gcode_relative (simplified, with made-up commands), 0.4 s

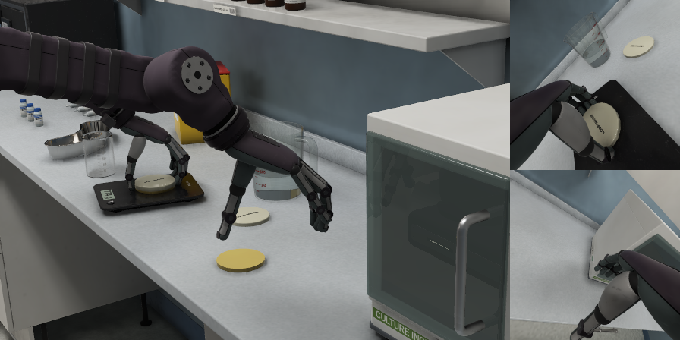R 519 -152 175, 0 0 -100, 94 -34 0, 114, tips 15 -24 137, 21 109 141, 4 109 141, -13 110 136, -28 111 118. L 671 508 32, 1 0 -100, -94 34 -1, 82, tips 15 6 140, 21 -91 141, 4 -91 141, -12 -86 136, -28 -88 121. Camera -95 -1064 622, 52 80 -31, 83 -56 -5

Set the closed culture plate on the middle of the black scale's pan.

T2 G91 G1 X0.6 Y0.2 Z2.4 A0.0 B0.0 C0.0 S83.7
T2 M100 (thumb) -0.2 17.7 -0.9
T2 M100 (index) 0.6 -12.8 0.2
T2 M100 (middle) -0.1 -7.5 0.4
T2 M100 (ring) 0.0 -2.8 0.0
T2 M100 (little) 0.1 -2.0 -0.1
